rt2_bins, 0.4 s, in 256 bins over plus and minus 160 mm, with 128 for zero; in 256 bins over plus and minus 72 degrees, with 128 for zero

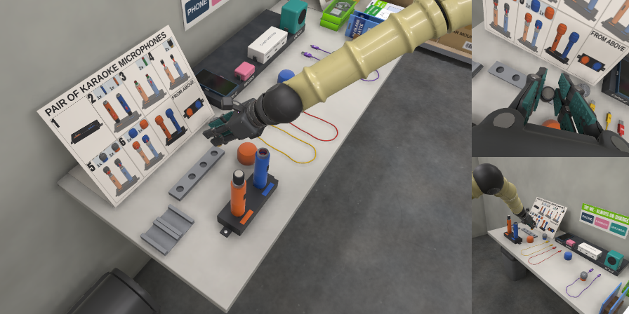R 922 51 120, 64 31 -71, 43 -90 -1, 24. Base. Camera 427 439 815, 45 -42 -79, -67 -74 1

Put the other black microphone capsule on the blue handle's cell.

0 82 131 183 128 128 128 255 128 128 128
